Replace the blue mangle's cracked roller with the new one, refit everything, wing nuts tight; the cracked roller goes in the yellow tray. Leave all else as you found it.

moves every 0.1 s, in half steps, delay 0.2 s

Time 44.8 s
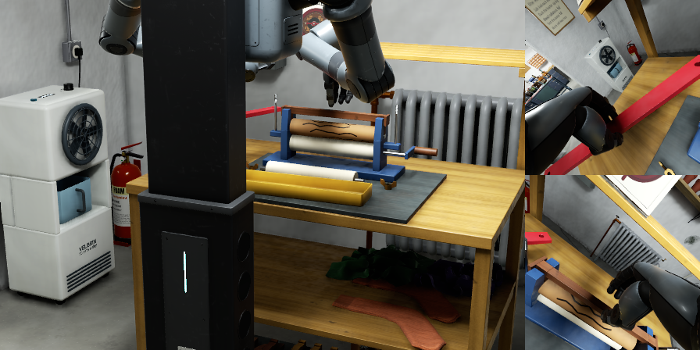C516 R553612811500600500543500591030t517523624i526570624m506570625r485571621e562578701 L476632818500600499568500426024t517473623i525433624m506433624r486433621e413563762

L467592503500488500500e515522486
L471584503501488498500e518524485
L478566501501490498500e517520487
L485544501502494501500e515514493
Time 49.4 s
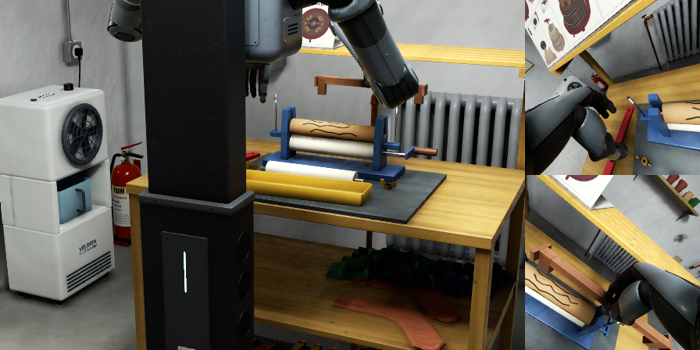C516 R578597794500600501542499591009t517534623i525559624m506559625r486559621e574579688 L503609815500600500517500401060t516492623i527415625m506415624r484415621e417553770

R586504443 L582502490500526500500
R585504445 L586520490500528500500e556500509
R585506445 L588532491501530498500
R582504446 L590538491501532498500
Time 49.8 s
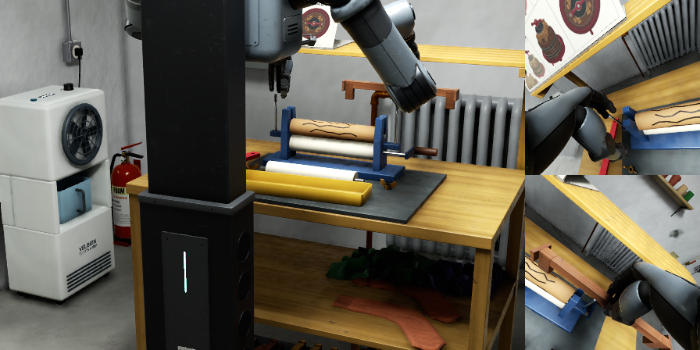C516 R599598781500600501542499591009t517534623i525559624m506559625r486559621e582578672 L523608813499600500494500400060t516492623i527415625m506415624r484415621e431553773

R581504446 L592540490498532499500
R572504451 L589540489500532500500
R563504459t504527489m500490495 L582536489501530498500e563502490
R547502468 L564530493501522498500e549498492
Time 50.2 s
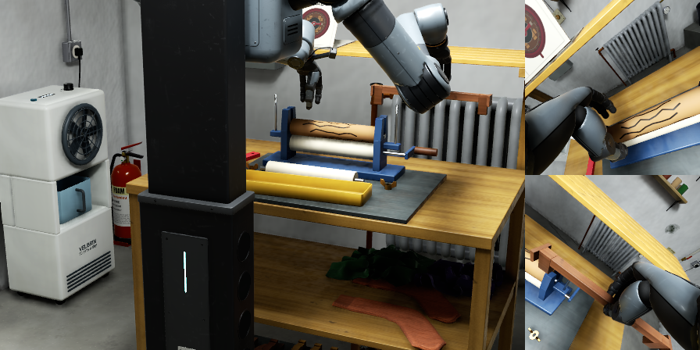C516 R614599770500600501542499591009t517534623i525559624m506559625r486559621e585576664 L540616811499600499473499404060t516492623i527415625m506415624r484415621e442554773

R531500479 L542520496501514498500
R520500486 L522512499501508498500
R512498491 L506504500501504498500
R503500497 L501502498
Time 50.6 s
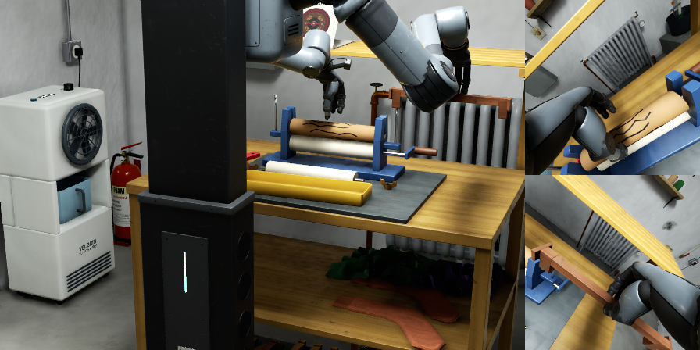C516 R624599764500600501542499591009t517534623i525560624m506559624r486559621e587574659 L553621809499600500459499409060t516492623i527415625m506415624r484415621e454555771

hold
hold
hold
L500508500
R499498497 L501518498500502500500
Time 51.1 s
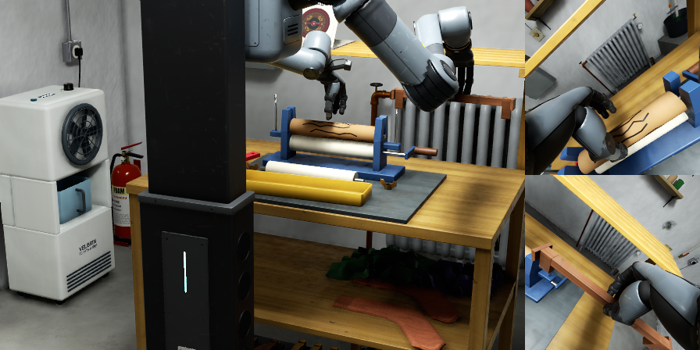C516 R625599764500600501542499591009t517534623i525560624m506559624r486559621e588574658 L553622809500600500458500409060t516492623i527415625m506415624r484415621e454555770

L499534497
L498546499
L500544500
L500534500t500496500i500503500m500503500r500503500
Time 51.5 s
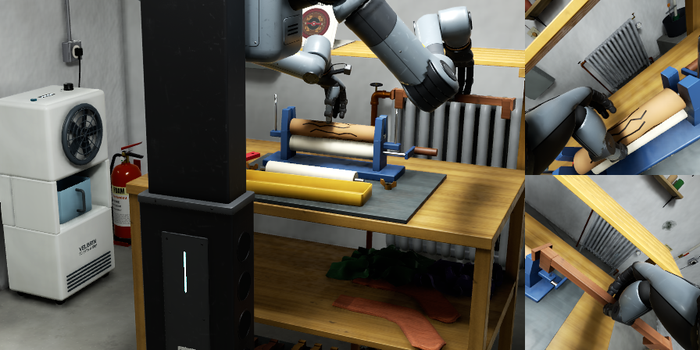C516 R624599763500600501542499591009t517534623i525560624m506559624r486559621e588574658 L553626809500600500457500410060t516492623i527415625m506415624r484415621e455556769

L501522498t500494500i500505500m500505500r500505500
L498514499i500505500m500505500
Rt503527489m500490495r500498500 L498506499t500495500i500505500m500505500r500505500
R499498502 Lt500496500i500505500m500505500r500505500
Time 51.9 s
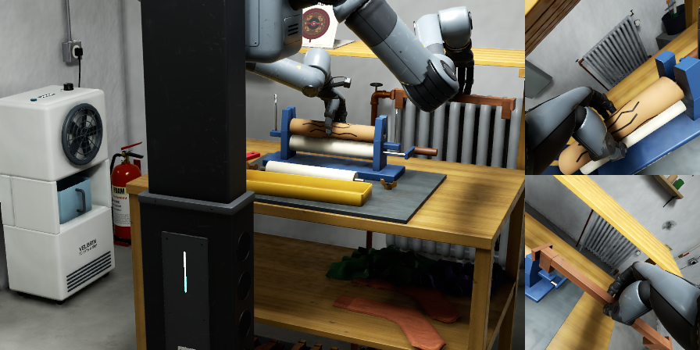C516 R625599763500600501542499591009t517534623i525560624m506559624r486559621e588574658 L554634809500600500457500410055t516489623i527418625m506417624r484417621e457560766

Lt500496500i500505500m500505500r500505500
Lt500496500i500499500m500499500r500505500
Lt501494500i500503500m500501500r500505500
Lt502479496i499511498m500506498r500503500
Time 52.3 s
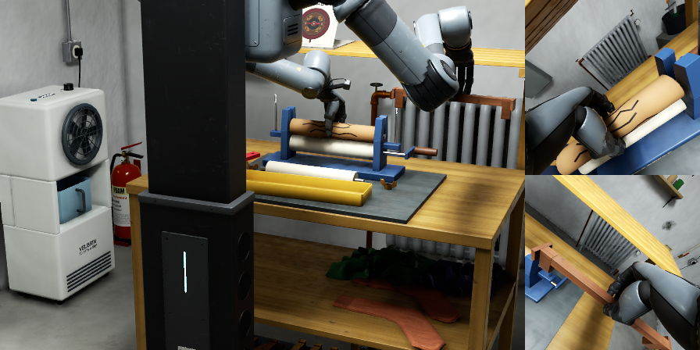C516 R625599764500600501542499591009t517534623i525559624m506559624r486559621e588574658 L553635809500600500457500410045t516484623i526423625m506423625r485423621e457560766

Lt503466491i498519496m500511498r500505499
Lt504463488i498521495m500511497r501507498
Lt504462487i498523494m500513497
hold
L498498499
L498490499
L498478499
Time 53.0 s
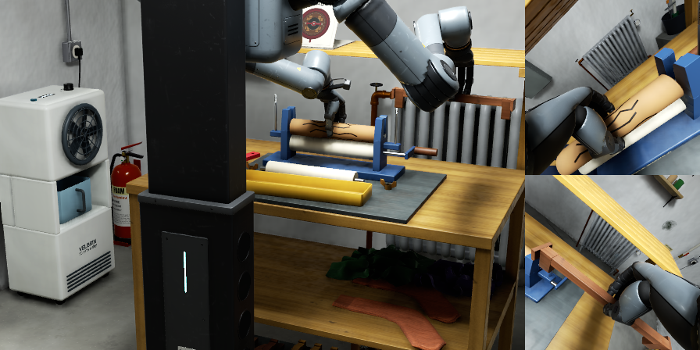C516 R625599764500600501542499591009t517534623i525559624m506559624r486559621e588574658 L553635809500600500457500410040t517481623i526424625m506424624r485424621e457560766

L500458500e490480516
L500440500
L501420498
L499416497
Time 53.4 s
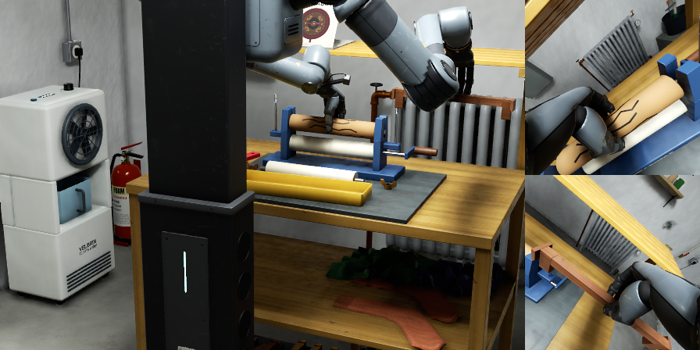C516 R625599764500600501542500591009t517534623i525559624m506559624r486559621e588574658 L553630809500600500457500410040t516481624i526425625m506424625r485424621e456558768

L498426493
L494444487
Rt502526489m500489494r500497499 L487464470e480490510
L479476452500498500500e473498505
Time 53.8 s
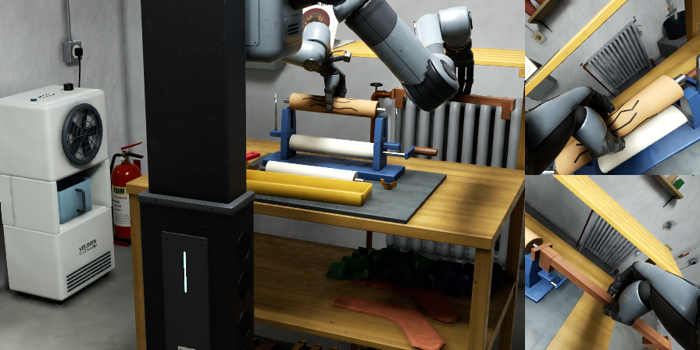C516 R625599764500600501542500591009t517534623i525559624m506559624r486559621e588574658 L553615808500600500457500410040t517481624i526425625m506424625r485424621e453553772

R497498497 L469494436e468510500
L466506429500498500500e468518495
L466524427500496500500e472524490
L466538427e476528485
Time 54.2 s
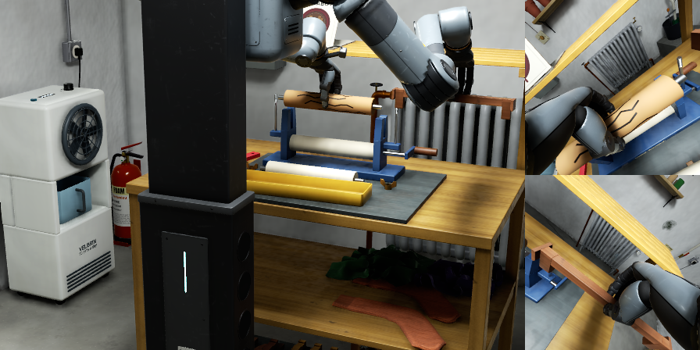C516 R625599764500600501542500591009t517534623i525559624m506559624r486559621e588574658 L547613796500600500458500409040t517481624i526425625m506424625r485424621e445555772

L466550427497498501500e477532481
L465554424497498501500e478534478
L464556422500498500500e480536474
L465554424500498500500e482534473
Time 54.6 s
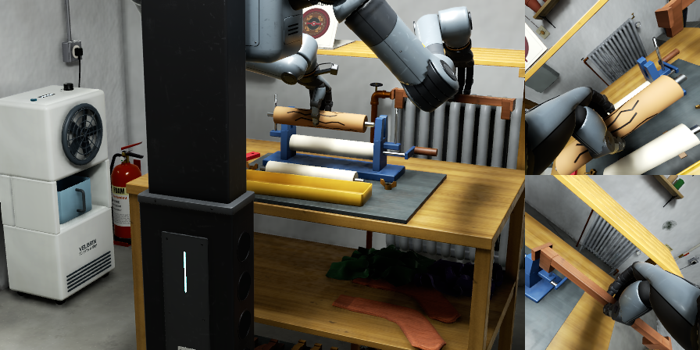C516 R625599764500600501542500591009t517534623i525559624m506559624r486559621e588574658 L539624780500600499460499408040t517481624i526425625m506424625r485424621e439562768

L463554424500496500500e485534471
L465552424e487532472
L468552429500498500500e489530471
L471548437e491528471
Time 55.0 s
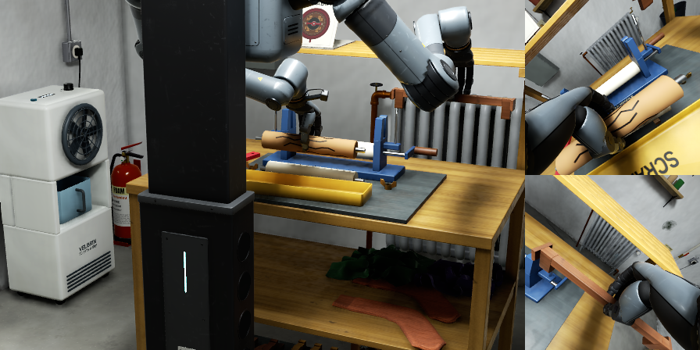C516 R625599764500600501542499591009t517534623i525559624m506559624r486559621e588574658 L533635766500600500462500407040t517481624i526425625m506424625r485424621e436568763

L480536455e495520479
L488522475e500512487
L494510487500498500500e502506494
L496502494
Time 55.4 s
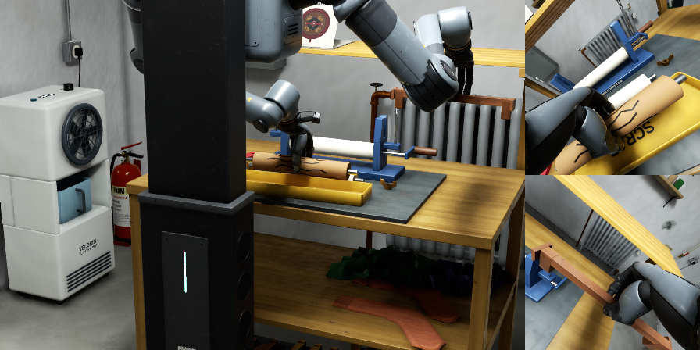C516 R624599764500600501542499591009t517534623i525559624m506559624r486559621e588574658 L527645754500600500463500407040t517482624i526425625m506424625r485424621e434573757

L499498497
hold
hold
hold
L497502501500502500500
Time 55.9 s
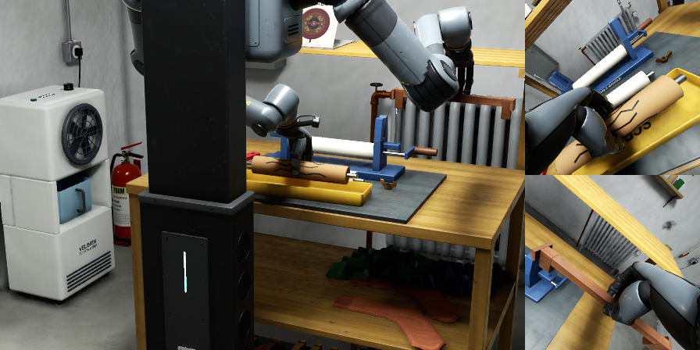C516 R625599764500600501542499591009t517534623i525559624m506559624r486559621e588574658 L527646753500600500464500407040t517481624i526425625m506424625r485424621e434574757

L494512504500504500500
L495526502500504500500
L498534499
L499532497
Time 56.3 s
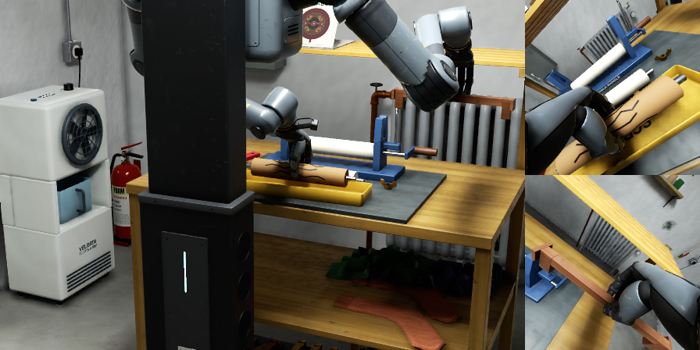C516 R625599764500600501542499591009t517534623i525559624m506559624r486559621e588574658 L526649754500600500462500407040t517481624i526425625m506424625r485424621e434574757

L498526499t502470492i499517497m500509498r500504500
L500516500t501490498i500506499m500503499r500501500
L500506500t500501500i500499500m500499500r500499500
Lt500501500i500499500m500498500r500499500
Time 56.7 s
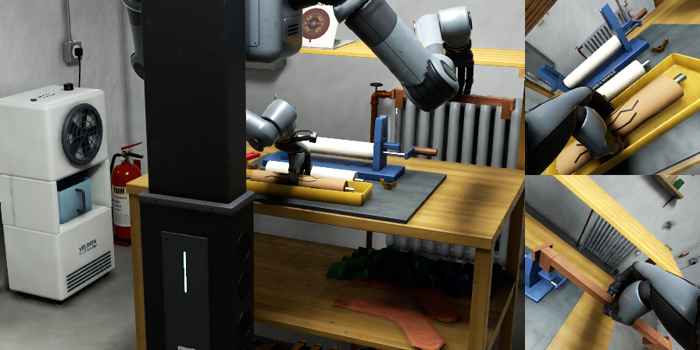C516 R625599764500600501542499591009t517534623i525559624m506559624r486559621e588574658 L526656753500600500462500408041t516482624i526425625m506424625r485424621e434576754

R502500501 L500506500t500501500i500498500m500497500r500498500
Lt500502500i500498500m500496500r500497500
Lt500507500i501495500m500492500r499494500
L498506499t501509500i501494500m500488500
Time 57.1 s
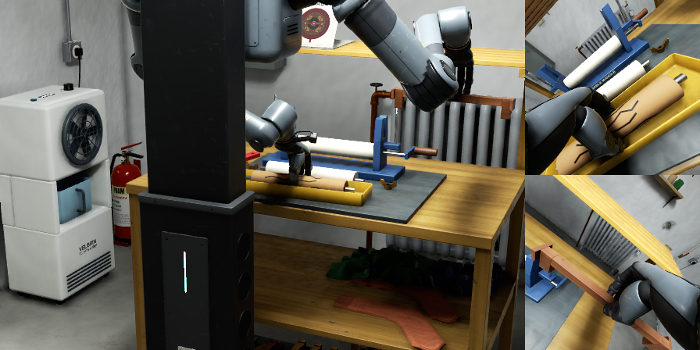C516 R624599764500600501542499591009t517534623i525559624m506559624r486559621e588574658 L527656754500600500462500407043t516483624i526423625m506425625r485422621e435577754

L498502499t501507500i500499500m500490500r500500499e502494505
L498490499t501512500i500497500m500484500r500496500
L500474500t501514499i500499500m500482499r500497500
L501456503t501515499m500482499r500498500
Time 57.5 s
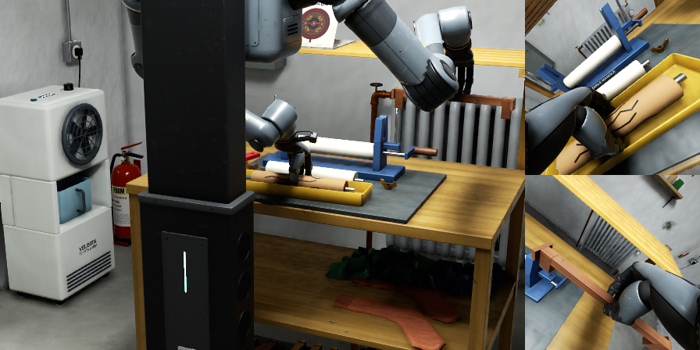C516 R625599763500600501542499591009t517534623i525559624m506559624r486559621e588574658 L526656753500600500462500407045t517483624i527418625m506424624r484419621e435576754

L501452504m500492500r500501500
L505460517500502500500t500504500i500499500m500503501r500499500
L511472529t499496501m500509501r500499500e503482522
R499500502 L519484549500504500500t499494501e511480523
